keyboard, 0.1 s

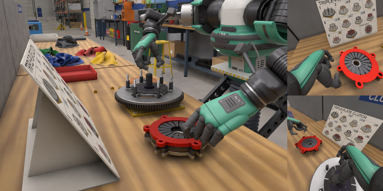R 31 193 834, 29 90 -32, -73 -1 -68, 29, tips 16 17 107, 16 77 107, 6 44 74, -10 40 66, -21 39 59. L 130 268 497, -17 89 41, 93 0 37, 27, tips 16 -18 107, 16 -76 108, 6 -43 74, -10 -40 66, -21 -39 60. Base. Camera 342, 0 32 95, 100 1 0

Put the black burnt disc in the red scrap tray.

R> a2 f1 w14 q2 L> f3
